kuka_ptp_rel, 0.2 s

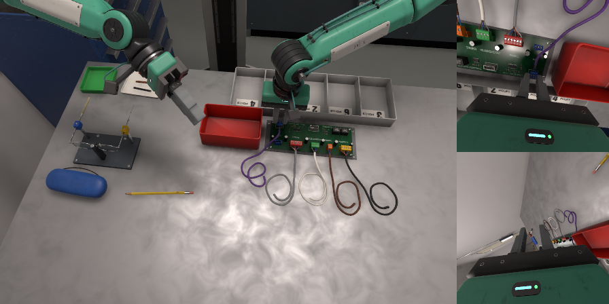R joints 105 39 -104 108 -121 30 -38, 674 -27 244, 61 62 -49, -39 -30 -87, 28. L joints 96 40 -108 109 90 -75 61, 542 169 42, 1 0 -100, -12 -99 0, 14. Torso joints 605. Camera 1028 59 744, -48 -4 -88, -1 100 -4

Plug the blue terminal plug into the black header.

L: PTP_REL {A1 -0.09, A2 -0.03, A3 -0.02, A4 -0.06, A5 -0.07, A6 0.06, A7 -0.02}
L: GRIP(0.0)
